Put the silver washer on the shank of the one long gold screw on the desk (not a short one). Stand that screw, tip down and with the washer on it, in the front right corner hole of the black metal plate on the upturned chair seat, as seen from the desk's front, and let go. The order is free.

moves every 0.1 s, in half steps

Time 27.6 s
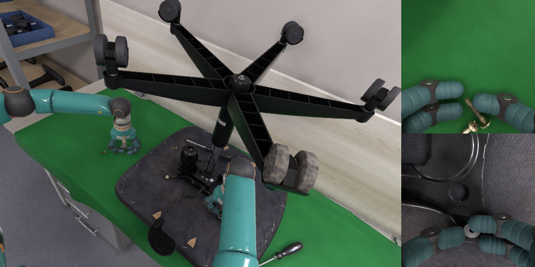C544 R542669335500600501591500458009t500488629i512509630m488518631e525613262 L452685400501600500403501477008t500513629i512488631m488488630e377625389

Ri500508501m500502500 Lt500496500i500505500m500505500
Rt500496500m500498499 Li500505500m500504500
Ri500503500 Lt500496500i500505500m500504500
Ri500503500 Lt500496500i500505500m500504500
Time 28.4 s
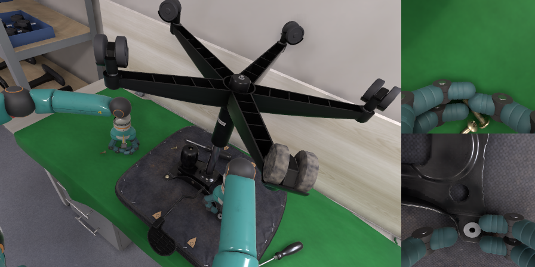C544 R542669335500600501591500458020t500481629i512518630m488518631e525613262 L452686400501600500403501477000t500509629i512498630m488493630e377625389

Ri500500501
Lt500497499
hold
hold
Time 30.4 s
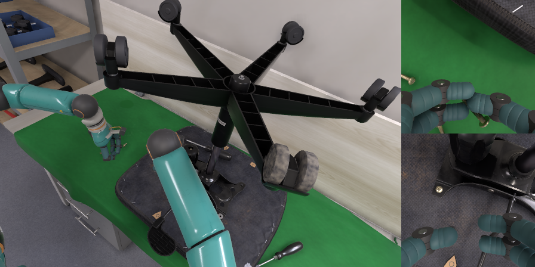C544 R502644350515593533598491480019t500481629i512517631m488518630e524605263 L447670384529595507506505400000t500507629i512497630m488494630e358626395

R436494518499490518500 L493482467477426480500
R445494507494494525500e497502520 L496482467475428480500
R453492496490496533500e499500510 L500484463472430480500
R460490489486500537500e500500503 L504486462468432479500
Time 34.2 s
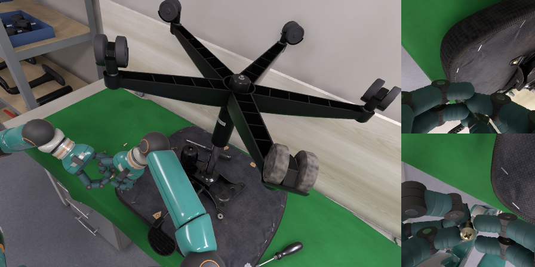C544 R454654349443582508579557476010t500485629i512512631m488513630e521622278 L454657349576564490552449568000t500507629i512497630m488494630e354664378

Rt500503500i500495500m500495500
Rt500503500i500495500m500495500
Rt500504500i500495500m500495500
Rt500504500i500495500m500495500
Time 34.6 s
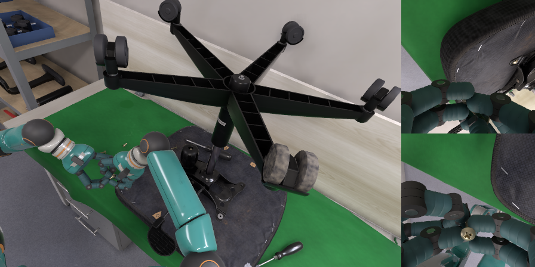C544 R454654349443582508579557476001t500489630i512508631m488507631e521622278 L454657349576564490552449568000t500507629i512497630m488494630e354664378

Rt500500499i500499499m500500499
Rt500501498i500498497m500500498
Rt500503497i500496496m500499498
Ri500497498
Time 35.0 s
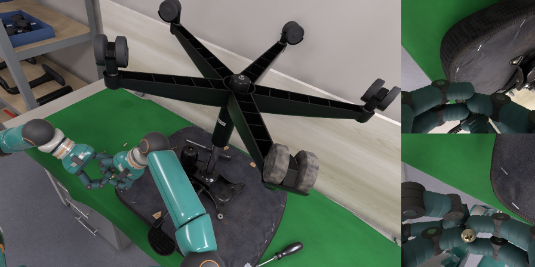C544 R454654349443582508579557476000t500490628i512507630m488506629e521622278 L454656349576564490552449568000t500507629i512497630m488494630e354664378

Rt500504498i500496498m500497499
Rt500503499i500495498
Rm500498500
Ri500495498
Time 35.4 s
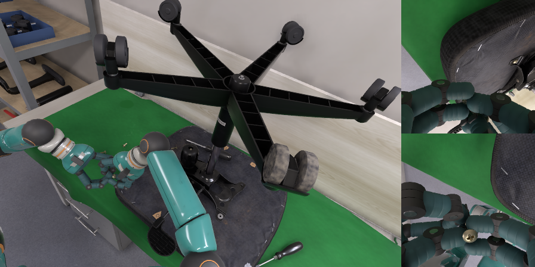C544 R454654349443582508579557476000t500491628i512506630m488503628e521622278 L454656349576564490552449568000t500507629i512497630m488494630e354664378

Rt500501500i500496499m500500501
Ri500498499
Rt500501500i500499500
Rt500500499i500501499m500501499
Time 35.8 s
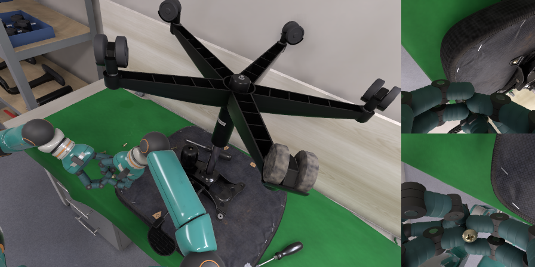C544 R454654349443582508579557476000t500491629i512507631m488503629e521622278 L454657349576564490552449568000t500507629i512497630m488494630e354664378

Rt500498499i500502499m500502499
Rt500496499i500504499m500504499
Rt500495500i500504500m500505500
Rt500494500i500507500m500508501
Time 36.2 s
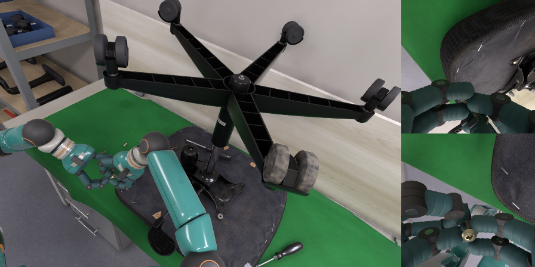C544 R454654348443582507579557476006t500486628i512511630m488508628e521622278 L454657349576564490552449568000t500507629i512497630m488494630e354664378

Rt500497501m500507502
Rt500499501i500503500
Rm500503502
Rm500502501
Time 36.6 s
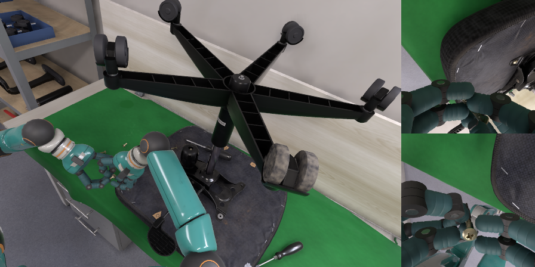C544 R454654349443582508579557476013t500484629i512515630m488514630e521622278 L454657349576564490552449568000t500508629i512497630m488494630e354664378

hold
hold
R499502499507506501500
R500504497513510501500
hold
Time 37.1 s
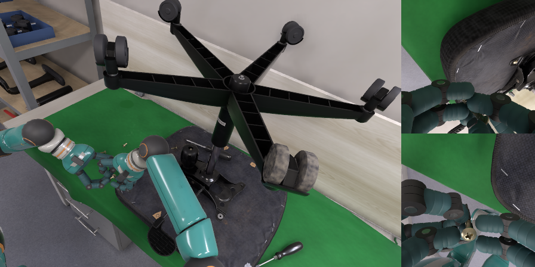C544 R454654348443581514577559476013t500484630i512515630m488515631e522622275 L454657349576564490552449568000t500508629i512497630m488494630e354664378

R499502499503502500500
hold
R500500500t500505500i500496500m500495500
hold
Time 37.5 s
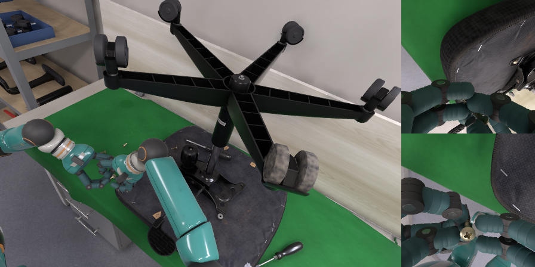C544 R454655348443581515577559476012t500485630i512514630m488514631e522622274 L454657349576564490552449568000t500508629i512497630m488494630e354664378

Rt500505500i500495500m500495500
Rt500504500i500495500m500495500
Rt500503500i500495500m500495500
Rt500504500i500495500m500495500
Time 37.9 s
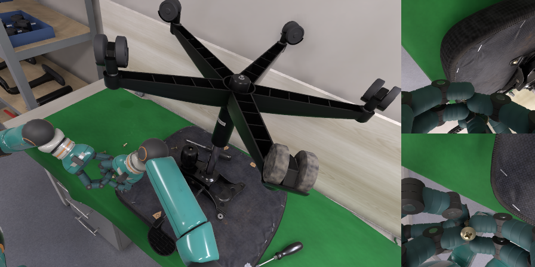C544 R454655348443581515577559476000t500491630i512509631m488507631e522622274 L454657349576564490552449568000t500508629i512497630m488494631e354664378

Rt500500499i500500499m500500499
Rt500501498i500499499m500500499
Rt500503497i500497498m500499499
Rt500504497i500496498m500497498
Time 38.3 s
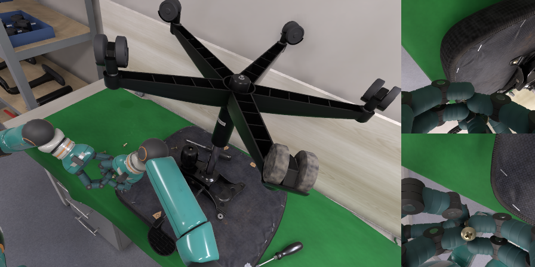C544 R454655348443581515577559476000t500491629i512508630m488506630e522622274 L454657349576564490552449568000t500508629i512497630m488494631e354664378

hold
Rt500504498i500495498 Lt500499499m500502499
Rm500499500 Lt500501500m500501500
Lt500502500i500498500m500498500
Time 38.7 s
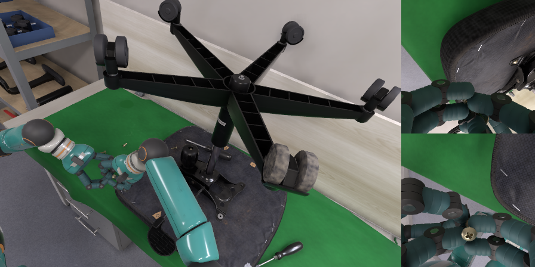C544 R454655348443581515577559476000t500491629i512508631m488503628e522622274 L454657349576564490552449568000t500508629i512497630m488494631e354664378

Rm500499500 Lt500503500i500497500m500497500
Rt500504498 Lt500504500i500495500m500495500
Lt500506500i500491500m500493500
Lt500504500i500492501m500494500
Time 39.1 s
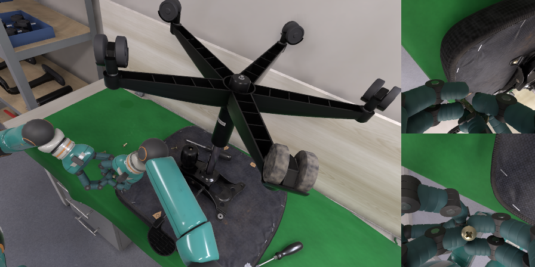C544 R454655348443581515577559476000t500492629i512508631m488503629e522622274 L454657349576564490552449568008t500514629i512491630m488488631e354664378

Li500494501m500495500
Lt500501500m500499500
Rt500504498i500495497m500499500
L497504500i500499500
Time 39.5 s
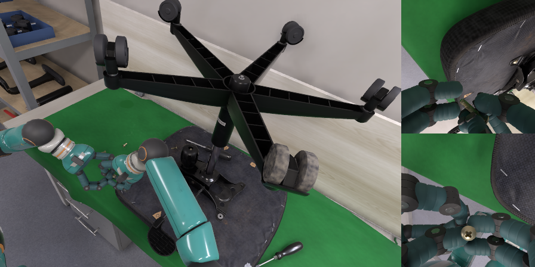C544 R454655348443581515577559476000t500493629i512508630m488503629e522622274 L454657349576564490552449568012t500515629i512487630m488485631e354664378

L492508503
R504496499501500499500 L486512506
R511486497 L480512508501498501500
R523480497503500494500 L475508517503498506500
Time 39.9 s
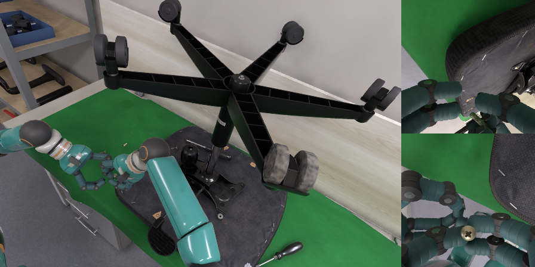C544 R456653348444581516578558476000t500493629i512507630m488503629e522621274 L450659350575565491552449568012t500515629i512486630m488485631e350666378

R534478500504500487500 L469504525506498508500
R545480503506500480500 L462498532507498513500
R552482504507500473500 L456492541510496516500
R561484507511500466500 L453486549511496517500
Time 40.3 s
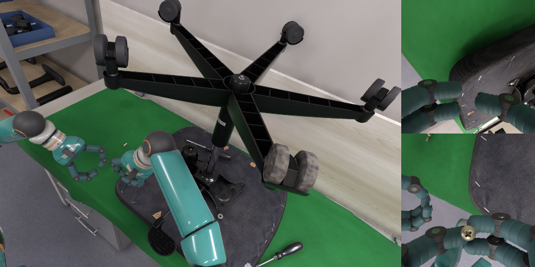C544 R467649349458589520586546479000t500493629i512507630m488503629e523616272 L441659359569572497556450566012t500515629i512486630m488486631e344661382

R566486510513498459500 L452482554511496520500
R569488510513498456500e500460494 L452482554513496521500
R571488511513498456500e501466490 L455484551513496518500
R572490510513500456500 L459486544511496517500
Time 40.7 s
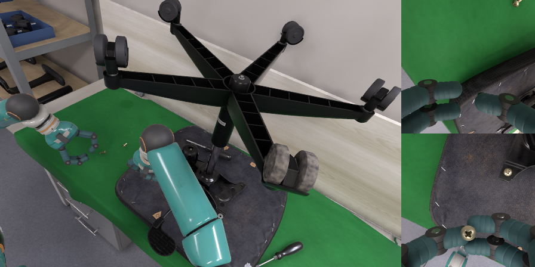C544 R483646351488595529597518483000t500493629i512507630m488503629e523608270 L431655370558581506561452563012t500515629i512486630m488486631e339651387

R572492507511500458500 L463488540510496516500
R574492500507504462500 L474490528506498511500
R579494489503508469500 L487496513
R583494476501514479500 L497500503501500501500
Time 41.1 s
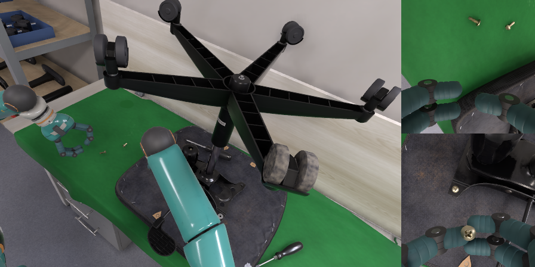C544 R500644350514593534598493480000t500493629i512507630m488503629e524605266 L426654375552585510563454563012t500515629i512486630m488486631e336646389

R589496462499520487500i500494497
R592500454494522494500
R592508448492524503500
R589516451487522507500e499486456
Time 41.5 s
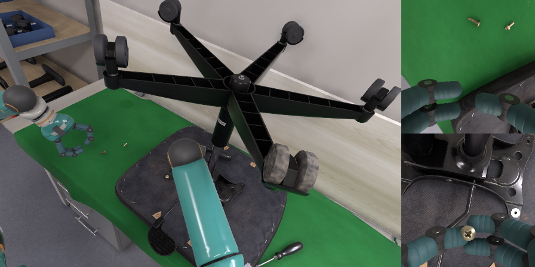C544 R521645340521594526593490464000t500493629i512507630m488503629e525603254 L426654375552585511563453562012t500515629i512486630m488486631e336646389

R585526461483516511500
R576534472480512514500
R568544480479508516500
R555544487480502514500
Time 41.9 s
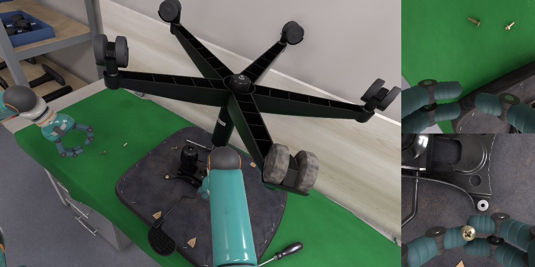C544 R537653334512599510590494458000t500493629i512507630m488503629e525604253 L426654375552585511563453562012t500515629i512486630m488486631e336646389

R542542492483500511500
R527536496487500507500
R517530497493500504500
R510520499
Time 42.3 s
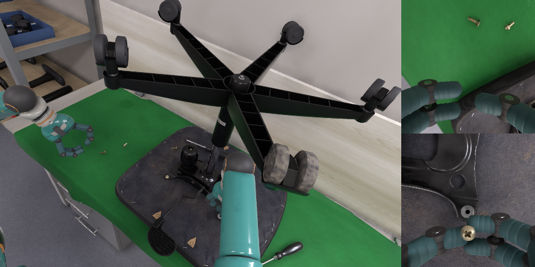C544 R542661333506600502591496458000t500493629i512507630m488503629e525608258 L426654375552585511563453562012t500515629i512486630m488486631e336646389

hold
hold
hold
hold
R500504500504500504500
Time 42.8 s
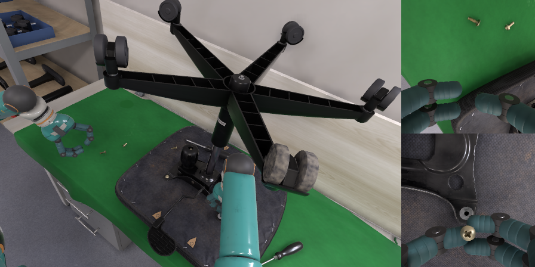C544 R543661333506600502591495458000t500493629i512507630m488503629e525608258 L426654375552585511563453562012t500515629i512486630m488486631e336646389

R499508501511500509500
R500512500516500510500
R499512501518500510500
R499512501518502510500
